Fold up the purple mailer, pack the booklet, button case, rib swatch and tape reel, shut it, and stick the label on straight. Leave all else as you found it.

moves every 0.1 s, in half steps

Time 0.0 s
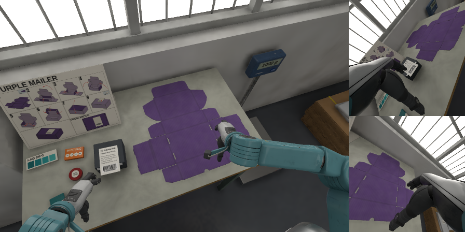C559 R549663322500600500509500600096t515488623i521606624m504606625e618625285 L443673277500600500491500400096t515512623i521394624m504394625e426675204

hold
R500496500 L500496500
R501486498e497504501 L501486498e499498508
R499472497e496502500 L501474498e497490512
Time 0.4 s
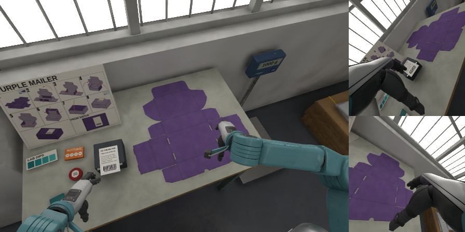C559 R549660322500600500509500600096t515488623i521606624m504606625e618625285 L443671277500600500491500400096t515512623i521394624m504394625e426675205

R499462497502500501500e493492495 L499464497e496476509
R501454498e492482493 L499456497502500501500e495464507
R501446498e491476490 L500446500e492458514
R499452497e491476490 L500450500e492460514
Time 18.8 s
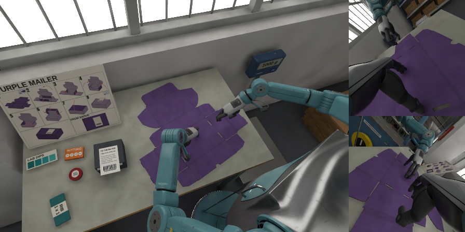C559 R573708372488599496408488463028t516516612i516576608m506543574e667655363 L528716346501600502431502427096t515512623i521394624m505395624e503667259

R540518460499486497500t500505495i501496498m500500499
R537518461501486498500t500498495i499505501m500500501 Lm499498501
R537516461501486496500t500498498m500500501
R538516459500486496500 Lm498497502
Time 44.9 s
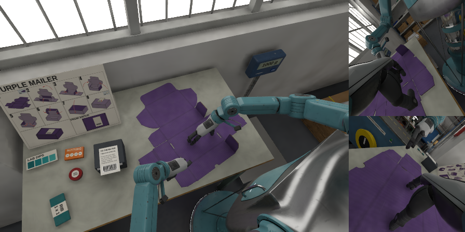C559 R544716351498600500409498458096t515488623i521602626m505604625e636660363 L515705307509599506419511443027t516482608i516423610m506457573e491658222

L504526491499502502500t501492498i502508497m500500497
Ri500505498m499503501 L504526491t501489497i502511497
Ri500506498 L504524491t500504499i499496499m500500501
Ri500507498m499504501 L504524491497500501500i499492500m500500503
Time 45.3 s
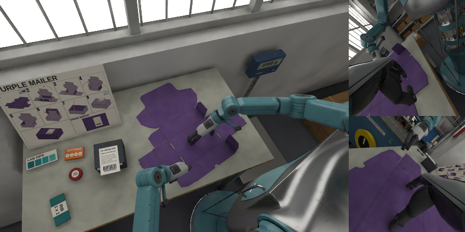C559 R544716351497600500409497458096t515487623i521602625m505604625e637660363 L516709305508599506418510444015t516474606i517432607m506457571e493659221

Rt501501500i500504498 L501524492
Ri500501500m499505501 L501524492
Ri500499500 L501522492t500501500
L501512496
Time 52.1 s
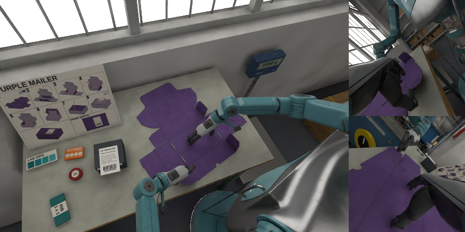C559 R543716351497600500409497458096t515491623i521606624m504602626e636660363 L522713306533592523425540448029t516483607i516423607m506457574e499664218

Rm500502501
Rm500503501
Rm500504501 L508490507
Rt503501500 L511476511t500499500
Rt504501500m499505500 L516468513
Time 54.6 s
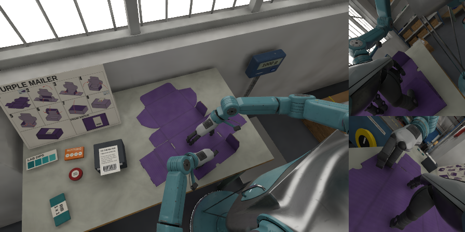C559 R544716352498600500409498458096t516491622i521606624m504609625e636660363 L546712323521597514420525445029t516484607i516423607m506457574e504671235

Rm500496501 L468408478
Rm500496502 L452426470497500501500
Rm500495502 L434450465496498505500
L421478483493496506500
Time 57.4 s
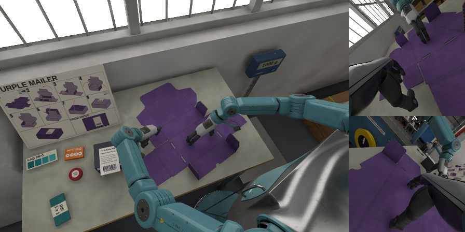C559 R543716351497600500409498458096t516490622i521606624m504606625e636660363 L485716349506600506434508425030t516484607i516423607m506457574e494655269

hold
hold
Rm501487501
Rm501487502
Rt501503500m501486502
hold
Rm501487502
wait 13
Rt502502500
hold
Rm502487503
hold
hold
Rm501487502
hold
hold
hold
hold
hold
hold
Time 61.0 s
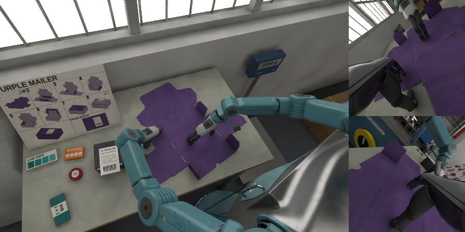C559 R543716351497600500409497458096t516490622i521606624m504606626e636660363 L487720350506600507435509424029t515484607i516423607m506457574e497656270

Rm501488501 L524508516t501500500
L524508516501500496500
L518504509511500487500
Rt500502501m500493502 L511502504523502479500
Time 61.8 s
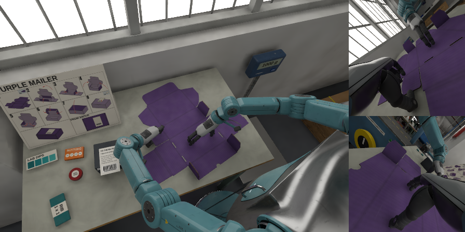C559 R543716351497600500409497458096t518490622i521606624m505600625e636660363 L490718352523594527439535429030t514484607i516423607m506457574e499659269

Rt498502500m499502502 L512478503
Rm499503502 L512476507
Rm499504502 L512484509
Rm499506501 L510496506t504498499
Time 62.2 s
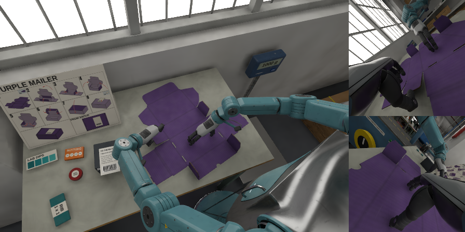C559 R544716351496600500409497458096t517491622i521606624m505600626e637660363 L491713352525592530440539430030t515484607i516423607m506457574e498660266

Rm499507501
Rt498501500m499508500 Lt504498499
R506524502501500492500m499509500 Lt504498499
Rm498510499
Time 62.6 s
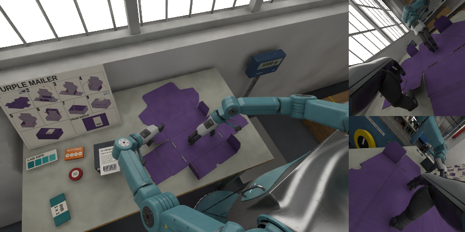C559 R544716351497600500409497458096t517492622i521606624m505601626e637660363 L491713352525592530440540430029t515483607i516423607m506457574e498660266

Rt497501500m498511499 L510500506
Rm498512499 L514490508
Rm498510499 L517478511
Rm499508499 L523472513
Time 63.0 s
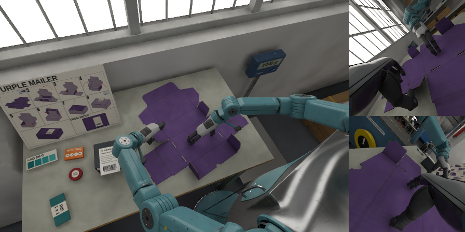C559 R544716351497600500409498459096t517492622i521606624m504607625e637660363 L492710353525592531440540430028t516483606i516423607m506457574e498660265

L526474517
Rm500503500 L528478517498500499500t503500500
Rm500502500 L531482519495500502500
Rm500501501 L534488522494500504500t503502501
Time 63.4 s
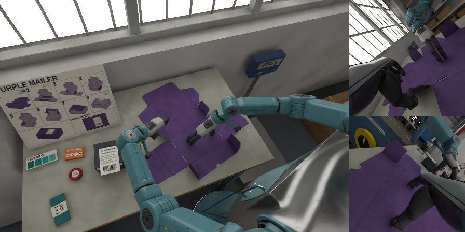C559 R544716351498600500409499459096t517492622i521606624m503611624e636660363 L497703357524593528440537430027t517481606i516423607m506457574e498660265

Rm500500501 L539494526494500504500t502502501
Rm500499501 L544504530495500502500
Rm501498501 L546516531t501503501e514502519
Rt497501500 L546530531
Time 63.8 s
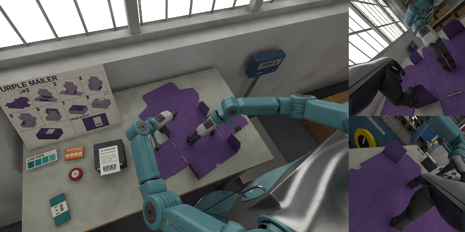C559 R544716351498600500409498459096t517492622i521606624m503611625e636660363 L506701363522594526439534429024t519479606i516423607m506457574e499660268

Rm501497501 L540540529498500499500t500506501
Rm501496501 L538538528497500501500t499505501
Rm501495501 L533536526496500505500
L526540521493500506500t498501500
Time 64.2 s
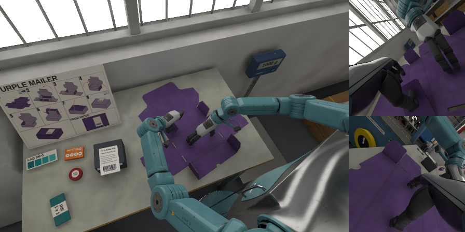C559 R544716351498600500409498459096t517491622i521606624m504610624e636660363 L513710368520595523438530428032t518486607i516423607m506456574e505661274

Rt496501501m501494502 L519540516493500506500
Rm501493502 L513536511496500505500t498499499
Rm501493502 L508530507497500503500
Rt495502500m501493502 L504526506t499499499
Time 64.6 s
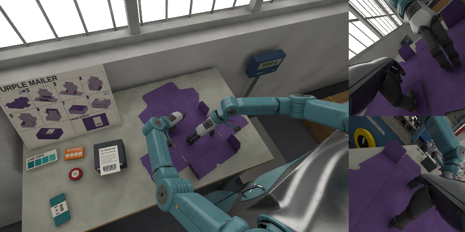C559 R543716351498600500409498459096t517491622i521606624m504609625e636660363 L516716370517596520437526427030t516485607i516423607m506457574e508660279

Rm501492503 L501516503
L495480496
Rm502491502 L487436490t499500500
L472406483
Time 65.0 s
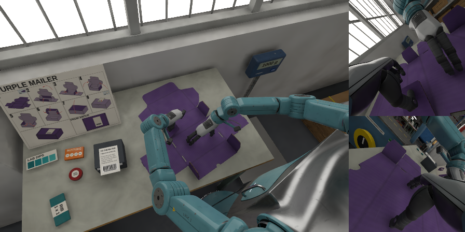C559 R543716351498600500409498459096t517491622i521606624m504609625e636660363 L514708368517597520437526427030t515484607i516423607m506457574e505660276

Rm501490502 L460408471500500500500
Rt495502500 L440434461494500504500t501500500
Rm501489502 L432460456491500505500
Rt494503500 L452480468
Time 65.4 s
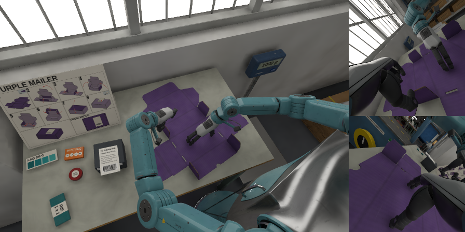C559 R543716351498600500409498459096t517490622i521606624m504609625e636660363 L503696361514598517437522426030t516484607i516423607m506457574e496656269

Rm502488502 L483494489497500501500
Rt494503500
Rm502488502
Rm502487502
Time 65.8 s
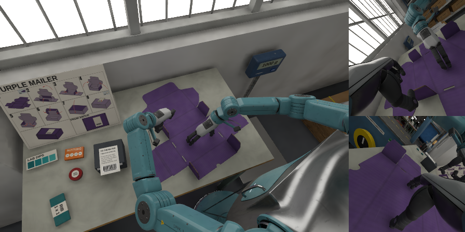C559 R543716351498600500409498459096t516490622i521606624m504608625e636660363 L501695359513598516437520425030t516484607i516423607m506457574e495656268

hold
Rt494503500
Rm501487502
Rm501487502
Rt494503500m501486502
hold
hold
Rt494503500m501486502
hold
hold
Rm501486502
hold
hold
hold
Rm501486503
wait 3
Rt497502500
hold
hold
Rm501487502
Rt498502501
hold
Rt499502500
Rm500488501
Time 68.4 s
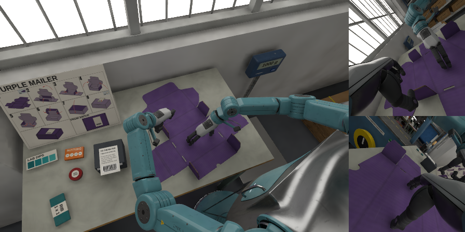C559 R543716351497600500409497459096t514490622i521606624m504605626e636660363 L501695359513598516437520425030t516484607i516423607m506457574e495656268

hold
Rm500489501
Rt499502501
Rt500502501
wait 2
Rm500490502
Rt501502500
hold
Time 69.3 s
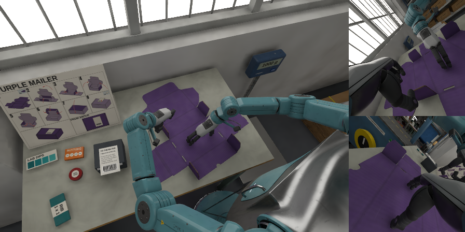C559 R543716351497600500409498458096t514491622i521606624m504606625e636660363 L501695359513598516437520425030t516484607i516423607m506456574e495656268

Rm500490502
Rm500490502
hold
hold
Rt502501500m500491502
hold
hold
Rt502501501
hold
hold
hold
hold
Rt503501500m500492502
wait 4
R510522502m499492502
L499502502500502500500t500498499i500502500
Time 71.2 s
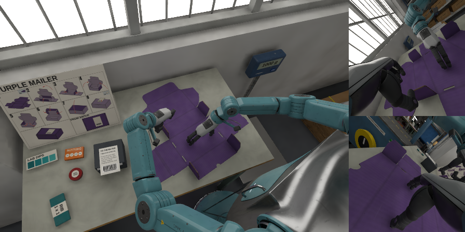C559 R543716351497600500409498458096t515491622i521606624m505606625e636660363 L501695359513598516437520425030t516484607i516423607m506456574e495656268

L496506505496510505500t501492499i501508500
L492512510489520511500t501492500i501506500
L491516512485526516500t500497499i500503499m500500499
Rt503501500 L491520512485526516500t500502500i500501500m500500501
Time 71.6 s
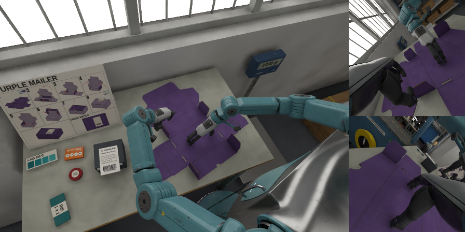C559 R543716351497600500409498458096t515491622i521606624m504606626e636660363 L499697360508599508427511433020t517477606i517429607m506456574e495651275

Rm499493501 L492526510488524514500t500500501i500505500m500500501
Rt504501500 L494536509489520513500t500498501i500504501
L496548505493512508500t500496500i500504500
L499552504t500495499
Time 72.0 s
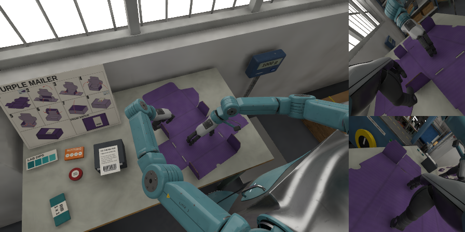C559 R543716351498600500409498458096t515491622i521606624m504606625e636660363 L498704361500600500417500444017t517477607i517432608m506457575e500646286

L499536502t500499499i500502499m500500499
L499514502t500495498i501506498m500500497
Lt501499500i500500501m500500499
Lt500498500i500502500
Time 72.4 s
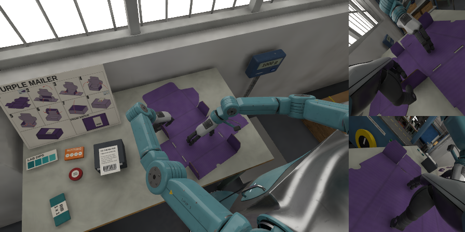C559 R543716351498600500409498458096t515491622i521606624m504606625e636660363 L498709361500600500417500444011t517472605i518436607m506457573e502645288

Lt501501501i500500501m500500502
Rm499493502 Lt500496500i500505500
hold
Lt500496500i500505500
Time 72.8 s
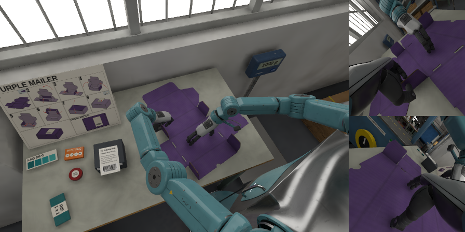C559 R543716351498600500409498458096t515491622i521606624m504606625e636660363 L498709361500600500417500444007t517469606i518439608m506457574e502646287

Lt500497500i500505500
Rt505501500 Li500505500
Lt500497500i500505500
Lt500497500i500505500
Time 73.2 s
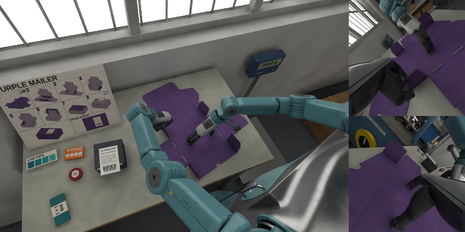C559 R543716351497600500410498457096t515491622i521606624m504606625e636660363 L498709361500600500417500444001t517466606i519444608m506457574e502646287

Lt501496500i501505500
Lt500499500i500502499
Lt501496497i501504496m500500497
L501500498t501492495i501507494
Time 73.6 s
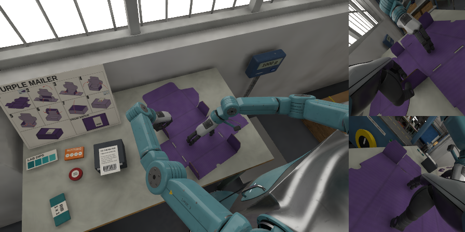C559 R543716351497600500410498457096t515491622i521606624m504607625e636660363 L498709361500600500417500444000t518465606i519449606m506456573e502646287

L511490487502500501500t502490495i502508495m500500497
L526478474505500504500t501489495i501508496m500500497
L533476459507500505500m500500497e466540418
L539484446509500506500t502488494i502508496m500500497
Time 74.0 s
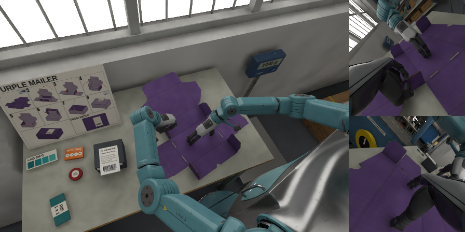C559 R543716351498600500410498457096t517491622i521606624m505606625e636660363 L503705355496600504417499444000t516464606i521450606m506455570e497652276

L544494438510500506500i500508495m500500497
L545510436512500507500m500500497
L543526440511502504500m500500497
Rt503501501 L539540446507502503500
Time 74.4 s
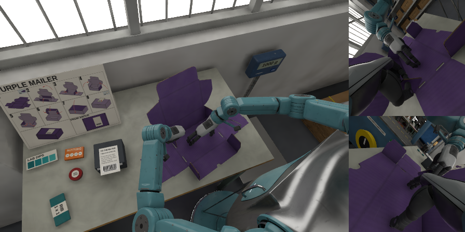C559 R543716351497600500410498457096t517491622i521606624m505606625e636660363 L511706343491599513417500444000t516464606i520450607m506454565e494659257

L526542461504500501500m500500498
L513530479
Rt503501500m498493502 L497506503496500499500m500501500
L477480532493500495500
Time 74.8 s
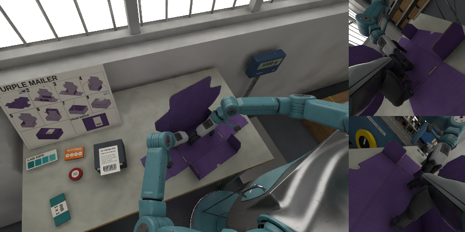C559 R543716351497600500410498457096t516491622i521606624m504606625e636660363 L513708341490599514417499444000t516465607i520451606m506453563e494662252

L461470555490500492500
L451476569490500494500
L457488558491500494500t501493497i500505498
L477498532t499500500i500501500
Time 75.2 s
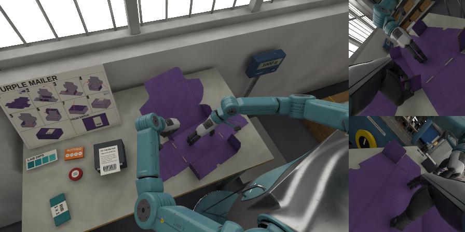C559 R543716351497600500410497457096t516491622i521606624m504606625e636660363 L505704352495600507417500444000t517464606i519450607m506454563e494656267

L491500512498500499500t499501500i501500500
Rm498493502 Lt500502500i500499500
Lt500503500i500498500
Lt500503500i500497500
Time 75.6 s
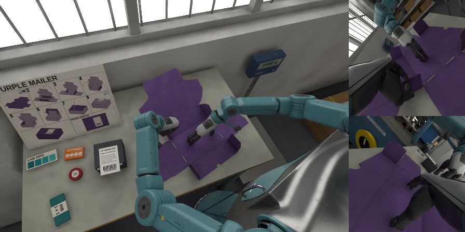C559 R543716351497600500410497457096t516491622i521606624m504606625e636660363 L505704353495600507417500444001t517467606i520448607m506454563e495655269

Lt500508500i499489500m500501504
Rm498494502 Lt500509500i498486500m500502507
Lt501505500m500502507
Lt501500500m500501507
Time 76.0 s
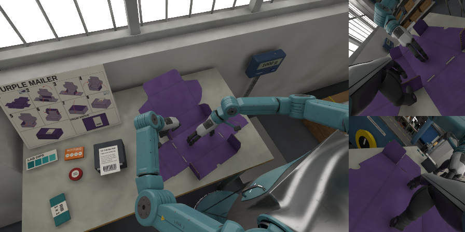C559 R543716351497600500410497457096t516491622i521606624m504606626e636660363 L505704353495600507417500444014t517475607i518435607m506457570e495655269

L498490499t500501500i499495501
Rm498494501 L498468499
L496452500
L496446500m500500501
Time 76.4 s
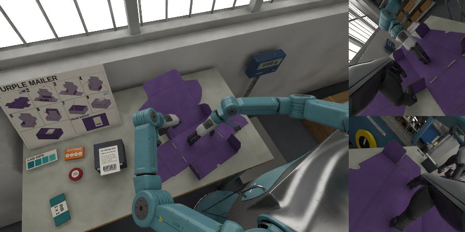C559 R543716351497600500410498457096t516491622i521606624m504606625e636660363 L504696352495600507417500444017t517476606i517431608m506457573e493653268

L497456501
L499478502
L500496500
hold
hold
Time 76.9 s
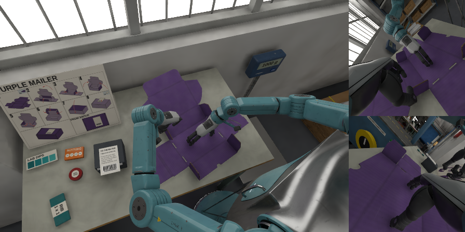C559 R543716351498600500410498457096t516491622i521606624m504606625e636660363 L504692352495600507417500444017t517476606i517431608m506457574e492652268

hold
hold
hold
hold
hold
hold
hold
hold
hold
hold
Rm498495502
hold
hold
hold
hold
hold
hold
hold
hold
Rm498495501
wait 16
L522500468501492496500t500502500i500497500
L544500432501484492500t499508500i499492499
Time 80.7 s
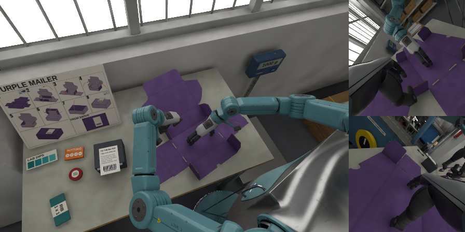C559 R543716351498600500410498457096t516492622i521606624m504606625e636660363 L506692350496600507418501443018t517476606i517430608m506457574e491653265

Rm497495502 L556500415501480492500
L557500417501480492500i499495500
L557500417502482490500
L557500417502482490500
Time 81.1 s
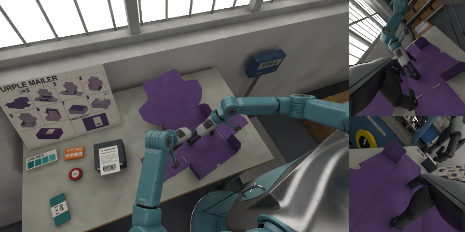C559 R544716351497600500410498457096t516492622i521606624m504606625e636660363 L519691331500600509428506431029t516483607i516423608m506457574e490659244

L555500416502482490500
L557502417500482489500
L564508426500478489500
L572518443501474492500
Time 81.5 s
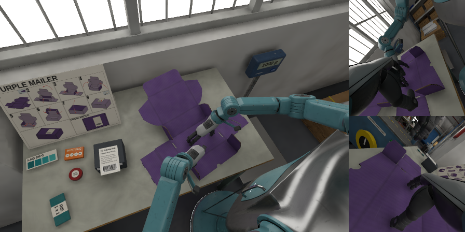C559 R544716351497600500410497457096t516492622i521606624m504606625e636660363 L532692314506599511440512421029t516484607i516423608m506457574e493660224

L578530473501468496500
L580542500499466497500
Rm498495501 L573552516499464497500
L561562520499464497500
